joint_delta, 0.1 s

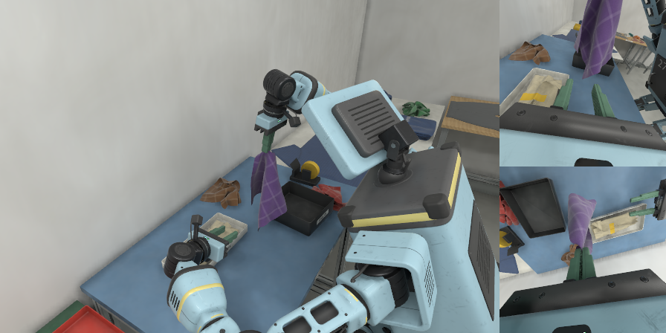R joints 152 0 -76 63 104 -111 -109, 500 30 348, 17 2 -98, 5 100 3, 2. L joints 98 65 -67 94 152 -65 -79, 516 228 141, -1 -96 -27, -100 1 0, 36. Torso joints 362. Base. Camera 37 838 821, 47 -72 -50, -84 -54 -1

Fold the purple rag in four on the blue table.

R501501498501501501474501 L490491513489497496499500 B500500500
